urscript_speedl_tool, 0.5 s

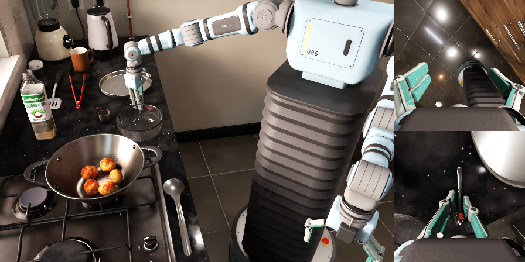R -228 776 1202, 3 100 -2, 43 0 90, 16. L 320 676 443, 0 100 0, -84 0 54, 120. Camera 793, 1 61 80, 100 -1 0

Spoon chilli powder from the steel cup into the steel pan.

speedl(in_tool([-0.001, 0.003, -0.002, 0.21, -0.01, -0.01]), a=5) # right
rq_move(232) # right
speedl(in_tool([0.000, 0.000, 0.000, 0.00, 0.00, 0.00]), a=5) # left
rq_move(0) # left
